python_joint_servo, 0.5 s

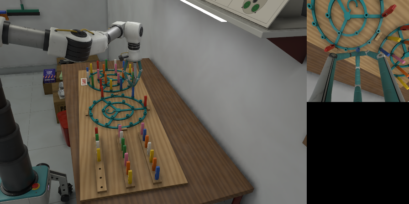R joints 75 3 -86 63 74 -88 -30, 659 63 104, 0 -2 -100, -1 100 -2, 0, tips 0 -7 199, 5 2 198, -6 2 198. Torso joints 490. Base. Camera 436 -1111 769, 24 81 -54, 97 -24 7
arm.servo_j([1.316, 0.049, -1.493, 1.105, 1.295, -1.532, -0.526])
arm.gripper.move(0.000)
arm.move_thumb(0.000, -0.007, 0.199)
arm.move_index(0.005, 0.002, 0.198)
arm.move_middle(-0.006, 0.002, 0.198)
torso.move(0.490)
base.move(0.000, 0.000, 0.000)

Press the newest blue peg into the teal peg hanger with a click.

arm.servo_j([1.290, 0.020, -1.504, 1.027, 1.291, -1.505, -0.570])
arm.move_thumb(0.000, -0.001, 0.197)
arm.move_index(0.003, 0.002, 0.198)
arm.move_middle(-0.003, 0.001, 0.197)
